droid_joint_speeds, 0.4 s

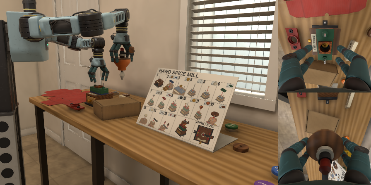R joints 92 40 -80 96 -87 101 -146, 490 -157 301, 0 0 -100, 92 39 0, 76, tips 19 -45 131, 19 47 131, -19 47 131, -19 -45 131. L joints 70 36 -81 112 -106 93 97, 407 89 161, 0 0 -100, 92 39 -1, 61, tips 18 39 131, 19 -39 131, -19 -38 131, -19 39 131. Torso joints 821. Base. Camera 158 -1412 406, 32 92 -21, 95 -32 1

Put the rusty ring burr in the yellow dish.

[0.00, 0.00, 0.00, 0.00, 0.00, 0.00, 0.00, 0.45, 0.000, 0.000, 0.000, 0.000, 0.000, 0.000, 0.000, 0.000, 0.000, 0.000, 0.000, 0.000, -0.01, 0.00, -0.01, -0.01, -0.01, -0.01, -0.01, 0.51, 0.000, -0.011, 0.000, 0.000, 0.010, 0.000, 0.000, 0.010, 0.000, 0.000, -0.011, 0.000, 0.000, 0.000, 0.000, 0.000]
